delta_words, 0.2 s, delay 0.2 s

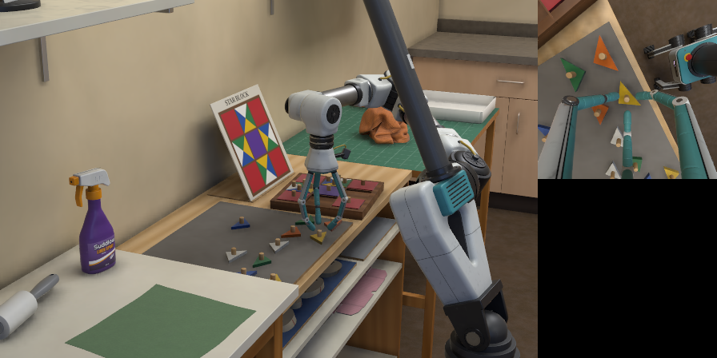R 129 781 1968, 0 100 0, 13 0 -99, 35, tips 0 -24 199, 21 12 199, -21 12 200. Base. Camera 1590, 0 32 95, 100 0 0

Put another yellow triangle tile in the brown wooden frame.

R left 1 down 15 away 1 tipleft 1 close 15t500509500i491495500m509495500 B500500500
